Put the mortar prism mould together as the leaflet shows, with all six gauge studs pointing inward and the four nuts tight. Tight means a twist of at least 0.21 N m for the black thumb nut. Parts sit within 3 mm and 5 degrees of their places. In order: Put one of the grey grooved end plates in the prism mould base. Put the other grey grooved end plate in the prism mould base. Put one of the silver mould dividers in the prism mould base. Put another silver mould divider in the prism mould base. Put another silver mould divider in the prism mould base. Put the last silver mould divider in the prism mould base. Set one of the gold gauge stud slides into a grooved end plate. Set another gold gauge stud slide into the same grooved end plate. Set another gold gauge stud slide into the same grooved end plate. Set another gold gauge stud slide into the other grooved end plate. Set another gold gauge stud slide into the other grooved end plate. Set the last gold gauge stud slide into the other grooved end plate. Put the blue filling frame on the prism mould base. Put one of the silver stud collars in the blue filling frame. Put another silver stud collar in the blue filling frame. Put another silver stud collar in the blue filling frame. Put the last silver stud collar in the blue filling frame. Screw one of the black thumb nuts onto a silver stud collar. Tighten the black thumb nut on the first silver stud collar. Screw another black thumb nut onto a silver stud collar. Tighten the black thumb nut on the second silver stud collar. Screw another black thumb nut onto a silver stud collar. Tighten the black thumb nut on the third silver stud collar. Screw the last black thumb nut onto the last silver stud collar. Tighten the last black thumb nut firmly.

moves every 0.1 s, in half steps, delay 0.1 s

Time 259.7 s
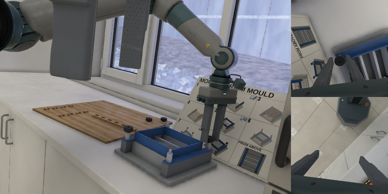C511 R492510307500600500522500598128e449462237 L563572450500600500420501440040e495461481

L497496501500346500500
L497498501500346500500
L497496501498346499500
L498496499499346497500e510478454
L496496498500346500500e508488468
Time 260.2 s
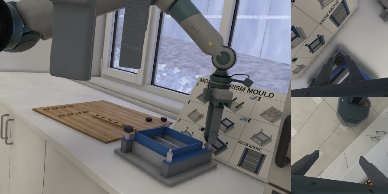C511 R492510307500600500522500598128e449462237 L563572450500600500513500401040e496454472

L496496498500348500500e508498484
L497498501500348500500e506504492
L498498499500348500500e506506496
L498498499500346500500e504506495
L498498499500352500500e503506497
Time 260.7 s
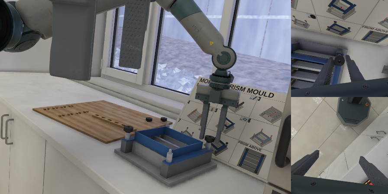C511 R492510307500600500522500598128e449462237 L562572450500600500593500463040e497452469

L496498498500388500500
hold
L496496498501474498500
hold
L497498501
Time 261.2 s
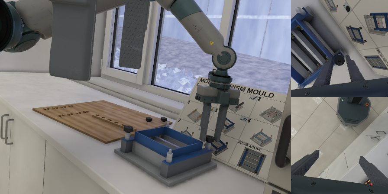C511 R492510307500600500522500598128e449462237 L562572450500600500598500522040e497451468

L497498501500500500500
L497498501500500500460
hold
hold
hold
L498498499500522500500e503520521
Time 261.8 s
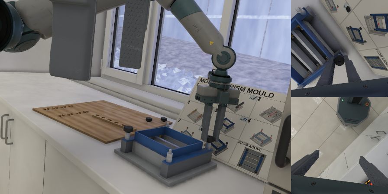C511 R492510307500600500522500598128e449462237 L562572450501600500598499522030e497451468

L498498499500570500500
L496498498500616500500
L496498500499646502500
L497498501499656502500e497552554
L497498501499660502500
